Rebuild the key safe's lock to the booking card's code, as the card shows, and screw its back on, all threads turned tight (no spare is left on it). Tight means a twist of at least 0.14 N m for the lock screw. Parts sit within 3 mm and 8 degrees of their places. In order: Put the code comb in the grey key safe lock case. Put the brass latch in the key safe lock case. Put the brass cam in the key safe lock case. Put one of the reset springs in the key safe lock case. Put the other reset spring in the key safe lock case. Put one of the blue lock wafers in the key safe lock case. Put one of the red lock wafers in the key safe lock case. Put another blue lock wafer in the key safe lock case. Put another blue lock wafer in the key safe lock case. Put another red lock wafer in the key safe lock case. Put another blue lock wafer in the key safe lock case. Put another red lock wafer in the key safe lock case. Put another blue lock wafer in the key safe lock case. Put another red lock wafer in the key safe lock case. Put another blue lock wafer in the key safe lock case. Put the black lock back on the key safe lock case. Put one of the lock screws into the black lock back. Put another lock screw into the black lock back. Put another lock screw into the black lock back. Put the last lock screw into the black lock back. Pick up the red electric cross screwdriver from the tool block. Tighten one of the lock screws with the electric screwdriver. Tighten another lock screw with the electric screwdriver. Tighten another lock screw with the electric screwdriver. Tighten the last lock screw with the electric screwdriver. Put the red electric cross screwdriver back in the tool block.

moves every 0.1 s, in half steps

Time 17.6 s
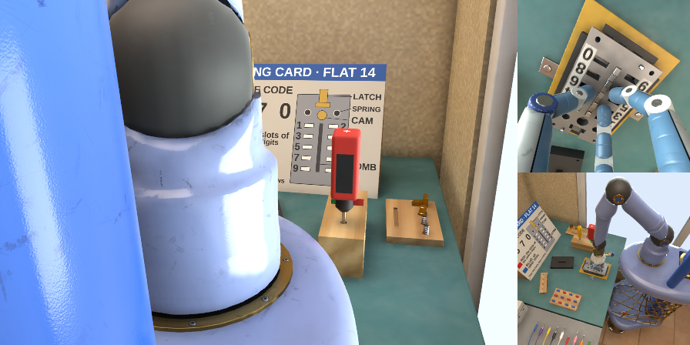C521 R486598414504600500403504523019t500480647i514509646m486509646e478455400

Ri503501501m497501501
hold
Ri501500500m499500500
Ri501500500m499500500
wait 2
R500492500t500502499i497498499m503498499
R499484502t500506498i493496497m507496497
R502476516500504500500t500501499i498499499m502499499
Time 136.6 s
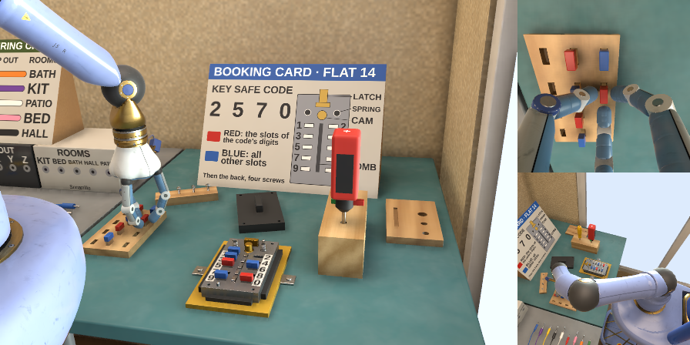C521 R439600458500600500573500432018t500483647i515509647m485509646e388484422

Rt500503500i497498500m502499500
Rt500505500i495497500m503497500
Rt500505500m504497500
Rt500504500i495497500m504497500
Rt500501500i498499499m502499500
Rt500505497i493495496m505497497
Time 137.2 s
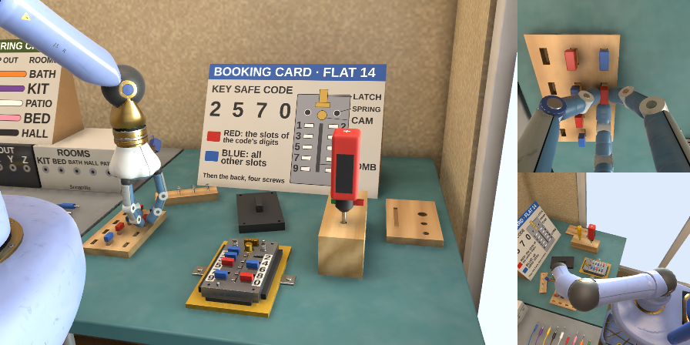C521 R439600458500600500573500432009t500488647i511507648m490506646e388484422

Rt500510494i487492491m510494493
Rt500513493i484489489m513492491
hold
Rt500508496i490492494m506497497
hold
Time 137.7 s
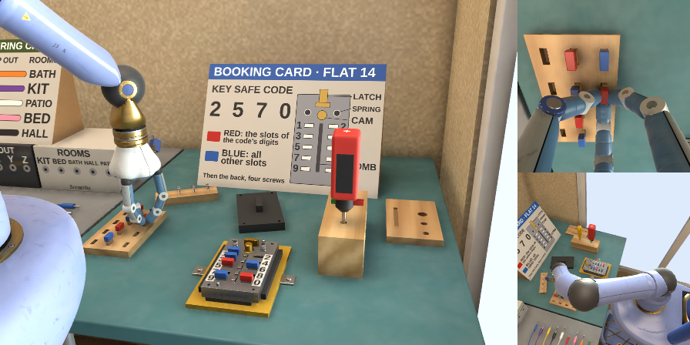C521 R439600458500600500573500432004t500489646i509507646m493504644e388484422

Ri491491494
hold
R501498498
R501486498
R501470498
